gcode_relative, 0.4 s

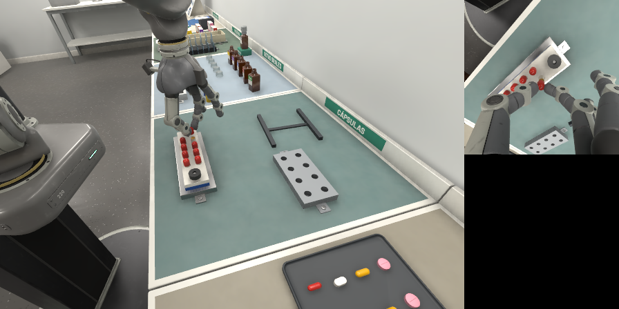R 401 178 91, 0 -1 -100, 44 90 -1, 8, tips 0 -18 175, 30 95 176, 0 14 177, -30 95 176. Base. Camera 560 -308 407, -9 75 -65, 100 6 -6

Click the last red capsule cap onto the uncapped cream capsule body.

G91 G1 X1.0 Y0.5 Z-3.6 A0.0 B0.0 C0.0 S0.0
